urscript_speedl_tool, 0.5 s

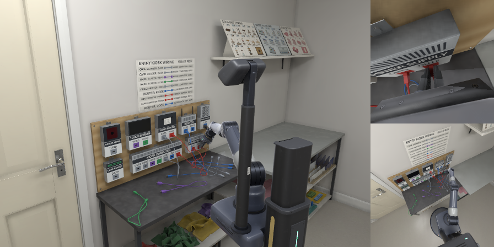R 119 723 1942, -41 81 43, 72 0 69, 11. Base. Camera 820, 0 27 96, 100 0 0

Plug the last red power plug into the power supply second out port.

speedl(in_tool([0.001, 0.001, 0.000, -0.01, 0.00, 0.00]), a=5)
rq_move(205)
set_base([0.000, 0.000, 0.000])
